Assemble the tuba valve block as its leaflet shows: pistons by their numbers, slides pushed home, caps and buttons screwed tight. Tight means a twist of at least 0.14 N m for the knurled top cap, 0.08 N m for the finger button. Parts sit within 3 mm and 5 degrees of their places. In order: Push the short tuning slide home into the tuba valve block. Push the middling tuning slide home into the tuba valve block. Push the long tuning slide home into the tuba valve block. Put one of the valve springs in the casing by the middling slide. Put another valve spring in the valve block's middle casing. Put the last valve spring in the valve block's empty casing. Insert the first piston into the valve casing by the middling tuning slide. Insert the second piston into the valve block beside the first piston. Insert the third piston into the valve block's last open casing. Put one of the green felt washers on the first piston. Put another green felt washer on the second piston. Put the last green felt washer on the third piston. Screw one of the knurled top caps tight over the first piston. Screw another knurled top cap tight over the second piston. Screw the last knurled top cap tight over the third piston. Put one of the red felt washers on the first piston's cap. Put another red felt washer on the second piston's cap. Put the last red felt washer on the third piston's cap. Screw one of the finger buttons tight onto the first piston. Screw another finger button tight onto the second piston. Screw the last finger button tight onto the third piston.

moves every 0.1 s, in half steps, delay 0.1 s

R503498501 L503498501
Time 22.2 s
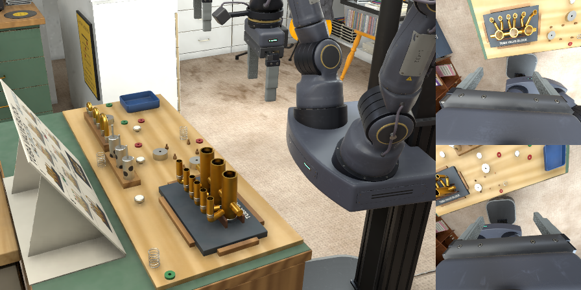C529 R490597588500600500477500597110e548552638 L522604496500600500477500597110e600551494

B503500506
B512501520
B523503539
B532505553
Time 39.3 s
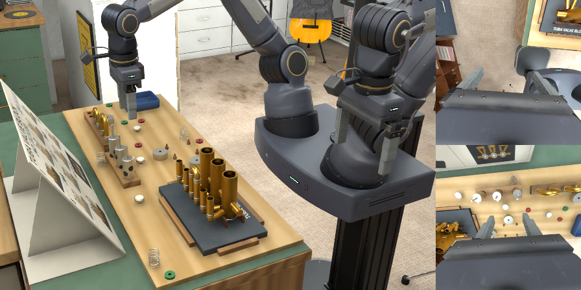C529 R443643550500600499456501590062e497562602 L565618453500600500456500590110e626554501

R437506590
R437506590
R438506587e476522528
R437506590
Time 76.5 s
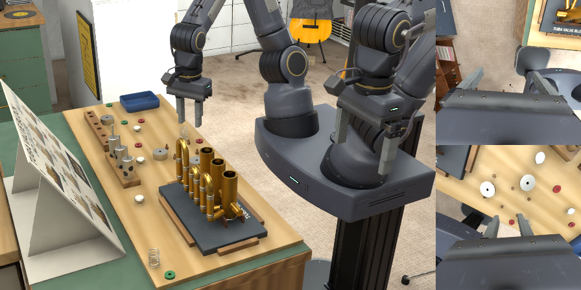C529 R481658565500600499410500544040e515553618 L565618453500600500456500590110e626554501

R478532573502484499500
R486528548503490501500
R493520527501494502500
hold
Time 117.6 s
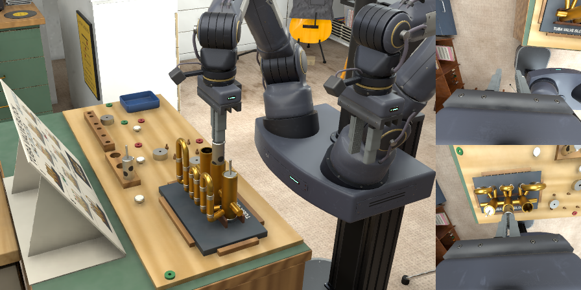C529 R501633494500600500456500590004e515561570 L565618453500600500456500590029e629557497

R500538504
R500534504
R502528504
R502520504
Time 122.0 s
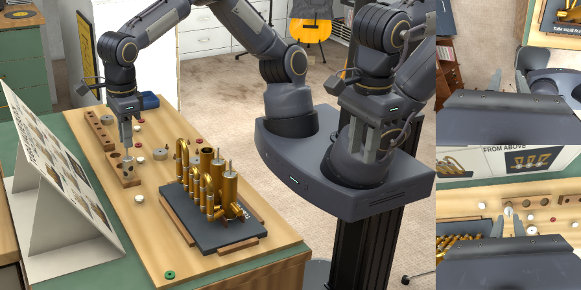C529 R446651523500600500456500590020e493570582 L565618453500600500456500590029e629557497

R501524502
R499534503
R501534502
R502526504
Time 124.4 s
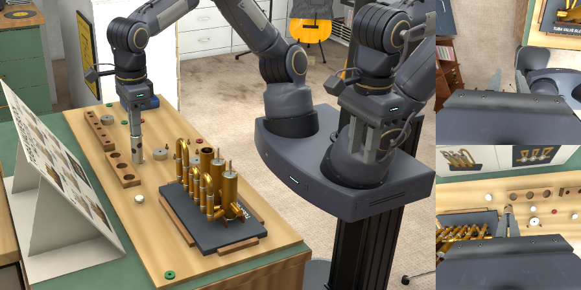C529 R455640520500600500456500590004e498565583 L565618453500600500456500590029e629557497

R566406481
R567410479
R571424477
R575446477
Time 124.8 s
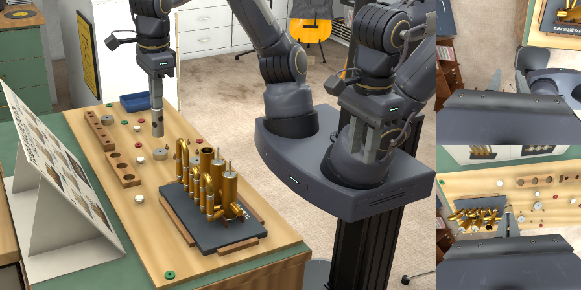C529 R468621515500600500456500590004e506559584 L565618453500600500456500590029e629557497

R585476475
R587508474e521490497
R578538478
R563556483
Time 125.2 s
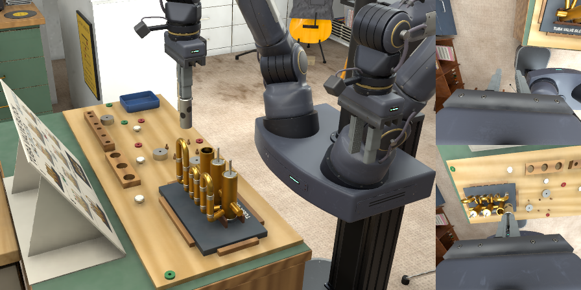C529 R485615510500600500456500590004e512556583 L565618453500600500456500590029e629556497

R542552490
R522534495
R509516500
R503506503
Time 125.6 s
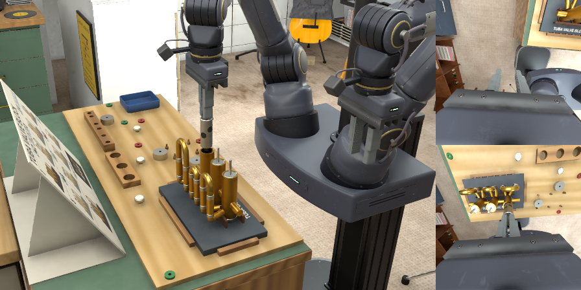C529 R495625507500600500456500590004e514556582 L565618453500600500456500590029e629556497

hold
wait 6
R500498504
R500502504
R500504504
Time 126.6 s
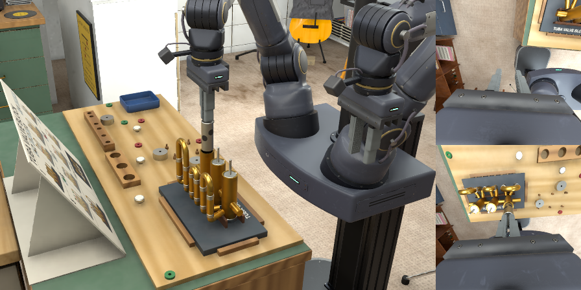C529 R495626507500600500456500590004e514556582 L565618453500600500456500590029e629556497

R501504502
R501502502
R502502504
R502502504
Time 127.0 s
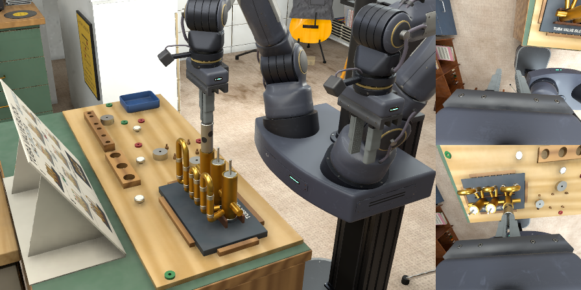C529 R495627507500600500456500590004e513556582 L565618453500600500456500590029e629556497

R502502504
R502502504
hold
hold
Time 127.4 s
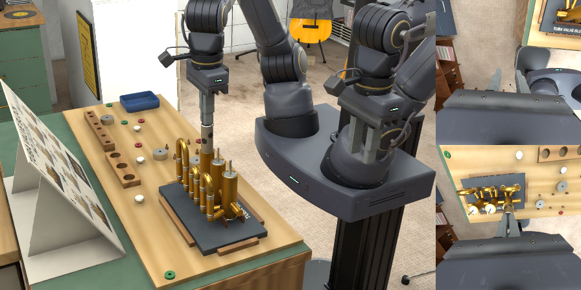C529 R495628507500600500456500590004e513556582 L565618453500600500456500590029e629556497

hold
R501512502
R501526502
R502536504
R502536504
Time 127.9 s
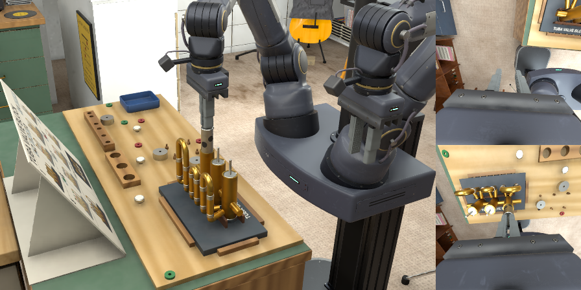C529 R495631507500600500456500590004e513557581 L565618453500600500456500590029e629556497

R502538504
R502538504
R502534504
R502528504
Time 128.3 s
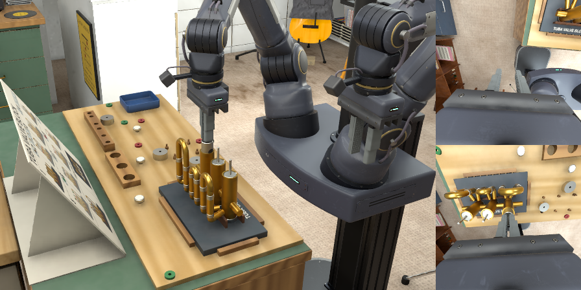C529 R495640507500600500456500590004e512558580 L565618453500600500456500590029e629556497

R499520503
R499512503
R502504504
hold
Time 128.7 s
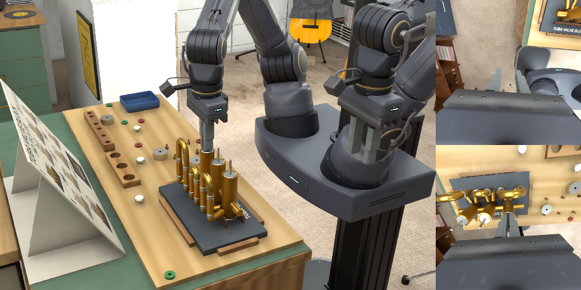C529 R495645507500600500456500590004e511559578 L565618453500600500456500590029e629556497

hold
hold
R502498504500500500512
hold
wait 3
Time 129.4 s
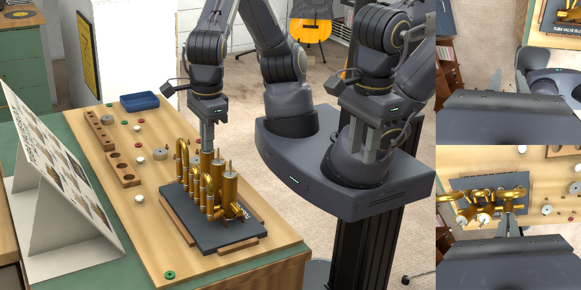C529 R495645507500600500456500590010e511559578 L565618453500600500456500590029e629556497

hold
R501488502
R501468502
R499448507
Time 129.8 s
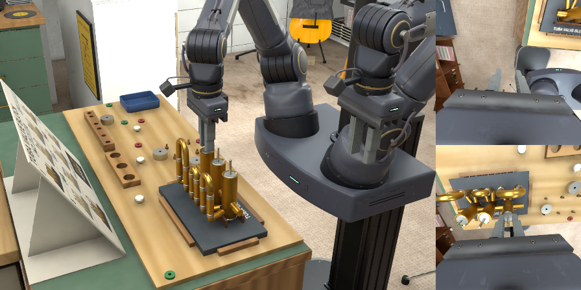C529 R495643507500600500456500590016e511559579 L565618453500600500456500590029e629556497

R493436514
R483444530
R470468551
R457496574500500500516
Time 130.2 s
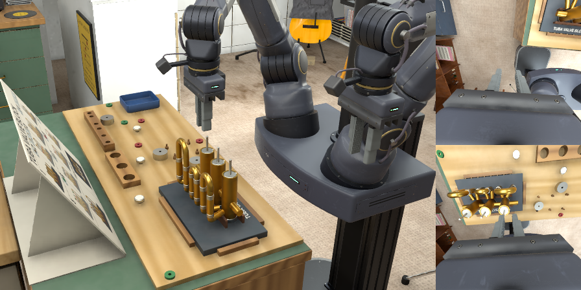C529 R492632511500600500456500590016e513556583 L565618453500600500456500590029e629556497

R446514590
R444524595
R442528596
R442530596
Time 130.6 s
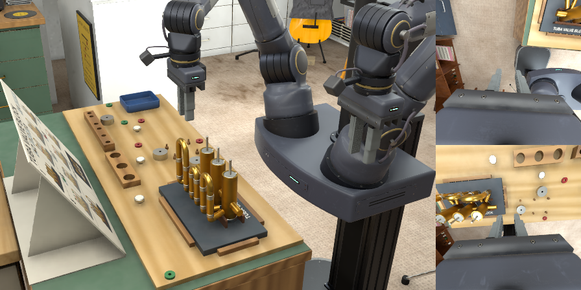C529 R481635529500600500456500590032e512554596 L565618453500600500456500590029e629556497

R441530599
R442528596
R442526596
R440528597
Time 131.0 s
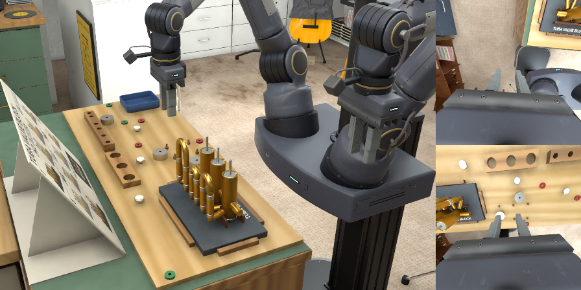C529 R468642549501600500456501590032e511554606 L565618453500600500456500590029e629556497

R442528596
R442528596
R443528593
R442530596
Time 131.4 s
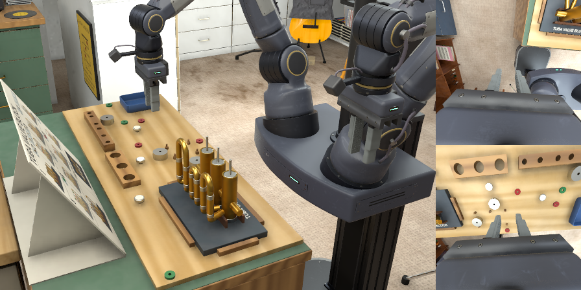C529 R456648569501600500456501590032e510555613 L565618453500600500456500590029e629556497

R441528594
R442528596
R442528596
R442528596
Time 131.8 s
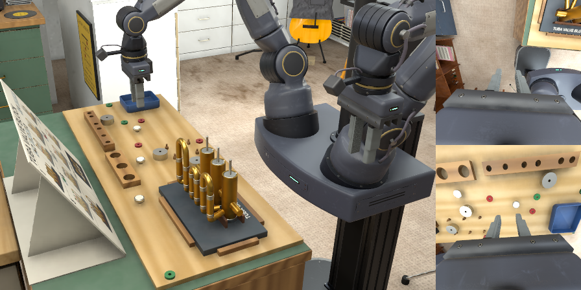C529 R443654589501600500456501590032e506557617 L565618453500600500456500590029e629556497

R442528596
R442528596
R442530596
R442530596
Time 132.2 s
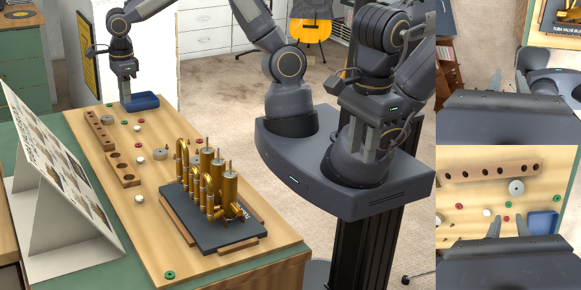C529 R430661609501600500456501590032e498563621 L565618453500600500456500590029e629556497

R443528593
R445528593
R450530584
R457530570
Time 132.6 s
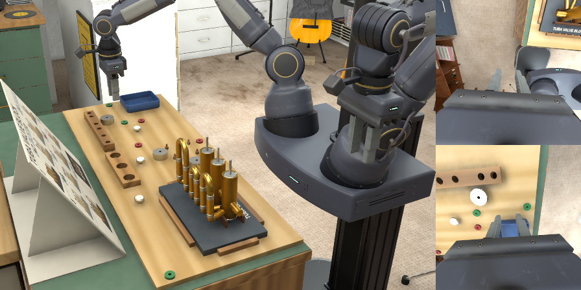C529 R418667628501600500456501590032e489572625 L565618453500600500456500590029e629556497

R470526546
R486516524
R497506508
R501500502
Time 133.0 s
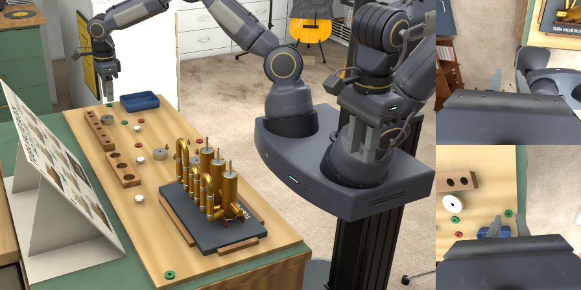C529 R413672637501600500456501590032e483580629 L565618453500600500456500590029e629556497

hold
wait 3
R504496498
hold
R501498497
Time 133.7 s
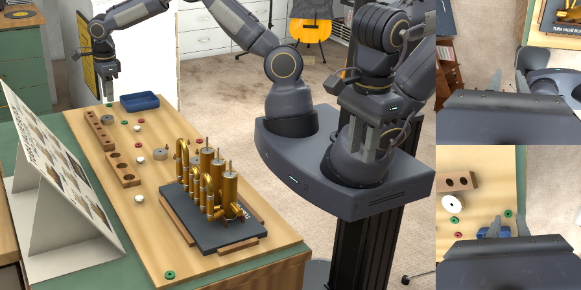C529 R413672636500600500456500590032e483580629 L565618453500600500456500590029e629556497

hold
hold
R503512501
R501524502
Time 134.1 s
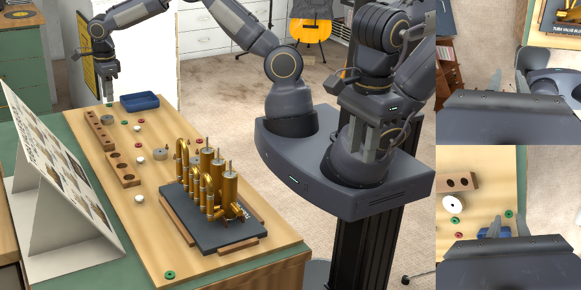C529 R413672636500600500456500590032e483580628 L565618453500600500456500590029e629556497

R501526502
R501518502
R503510501
hold
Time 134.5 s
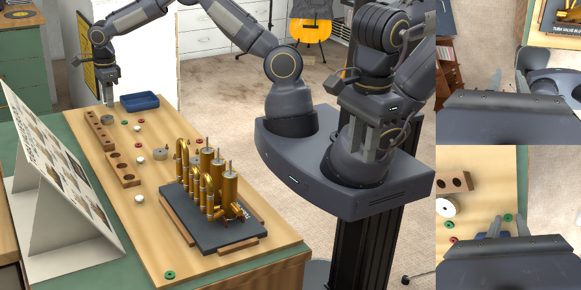C529 R413677637500600500456500590032e482582629 L565618453500600500456500590029e629556497

hold
R502498499501500502483
hold
R502498499500500500500
